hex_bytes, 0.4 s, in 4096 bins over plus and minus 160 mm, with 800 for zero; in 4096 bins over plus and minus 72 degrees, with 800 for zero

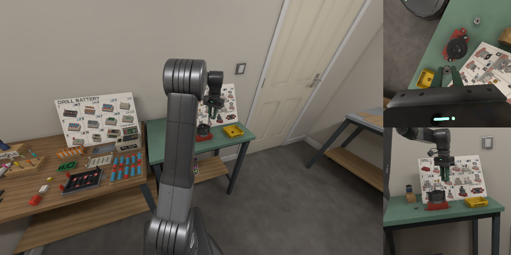R 126 411 672, 0 100 0, -81 0 59, 21. Base. Camera 1427, 0 59 80, 100 0 0

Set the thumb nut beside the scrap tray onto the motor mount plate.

83D87384A80680171FFFF800800800
